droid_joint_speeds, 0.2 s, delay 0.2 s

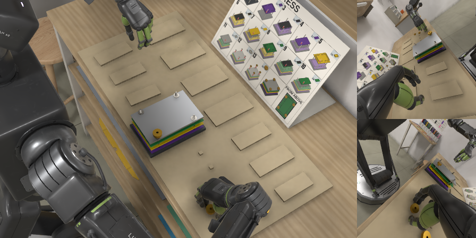R joints 32 66 -51 98 105 -70 -85, 354 -288 22, 0 1 -100, -18 98 1, 37, tips 14 21 125, 23 73 125, 6 73 126, -10 40 66, -21 39 59. L joints 50 65 -54 101 102 -66 -51, 438 267 129, 0 0 -100, -25 97 0, 30, tips 15 -25 125, 24 -69 126, 6 -70 126, -10 -40 66, -21 -39 60. Torso joints 449. Base. Camera 3 -709 1191, 30 50 -81, 85 -52 0

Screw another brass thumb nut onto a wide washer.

[0.00, 0.00, 0.00, 0.00, 0.00, 0.00, 0.00, 0.94, 0.000, 0.000, 0.000, 0.001, 0.010, -0.005, 0.000, 0.016, -0.004, 0.000, 0.000, 0.000, 0.000, 0.000, 0.000, 0.00, 0.00, 0.00, 0.00, 0.00, 0.00, 0.00, 0.70, 0.000, 0.000, 0.000, 0.000, 0.000, 0.000, 0.000, 0.000, 0.000, 0.000, 0.000, 0.000, 0.000, 0.000, 0.000, 0.000, 0.000, 0.000, 0.00]
